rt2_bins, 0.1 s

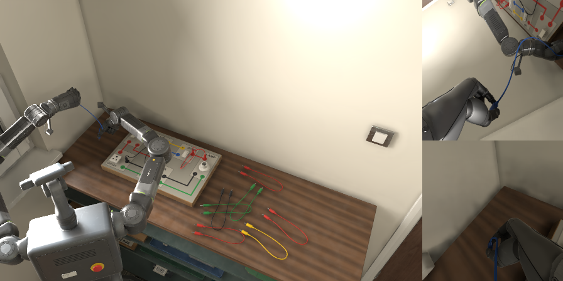R 691 -144 905, -12 71 -70, 86 -28 -43, 0, tips 15 36 124, 16 57 125, 7 45 63, -10 41 57, -21 41 52. L 664 -90 1220, 96 -24 -16, 24 97 -1, 1, tips 15 -34 124, 16 -56 125, 6 -45 62, -10 -43 56, -22 -42 50. Base. Camera -786 -246 2364, 64 -22 -74, -30 -95 2

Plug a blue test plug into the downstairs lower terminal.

0 129 126 134 120 126 138 255 128 128 128 128 128 128 128 128 128 128 128 128 128 128 128 128 131 118 128 138 130 254 128 128 128 128 128 128 128 128 128 128 128 128 128 128 128 128 128 128
